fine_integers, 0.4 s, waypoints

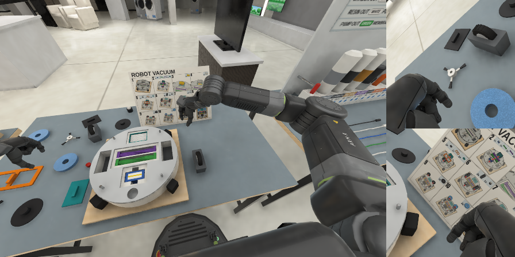R 503 -64 968, -7 14 -99, 92 40 -1, 19, tips 15 23 124, 15 70 126, 7 44 74, -10 40 66, -22 39 60. L 460 536 919, -1 4 -100, -100 0 1, 37, tips 14 -11 124, 15 -82 126, 6 -44 74, -10 -40 66, -21 -39 59. Base. Head -11 46. Camera 91 -14 1378, 65 -14 -75, -20 -98 1
50318,-6435,96798,-16500,-25081,-1169,1879,1490,2322,12441,1501,7007,12551,655,4396,7425,-989,4016,6631,-2155,3902,5963,46043,53602,91885,-22077,21993,530,3694,1447,-1097,12446,1481,-8200,12563,606,-4382,7402,-1033,-4006,6595,-2131,-3918,5930,0,0,0,-2006,8002

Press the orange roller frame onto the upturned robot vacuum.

50332,-6435,96792,-16496,-25077,-1163,1919,1488,2306,12443,1484,6992,12549,651,4399,7438,-994,3994,6652,-2104,3904,5898,44327,68443,88547,-22213,22176,16,3719,1442,-1109,12448,1484,-8263,12562,607,-4387,7369,-1040,-3995,6594,-2164,-3919,5864,-2,15,2,-2004,8001
